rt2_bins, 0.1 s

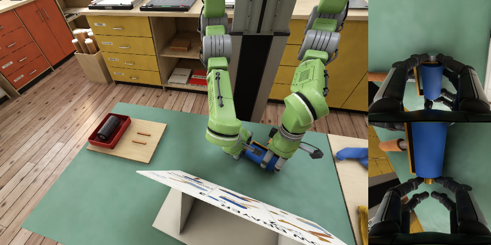R 457 -48 29, -46 28 -84, 75 -39 -54, 21, tips 18 -19 147, 18 18 147, -18 10 144, -18 -9 144. L 511 65 34, 0 0 -100, 84 -54 0, 15, tips 19 22 147, 18 -9 146, -18 -39 146, -18 36 146. Base. Camera 884 -123 603, -65 -20 -73, -21 97 -8

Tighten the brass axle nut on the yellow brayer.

0 126 128 127 110 102 129 200 128 125 127 128 130 128 128 132 129 128 124 129 128 128 128 128 128 128 254 128 128 128 128 128 128 128 128 128 128 128 128 128 128 128
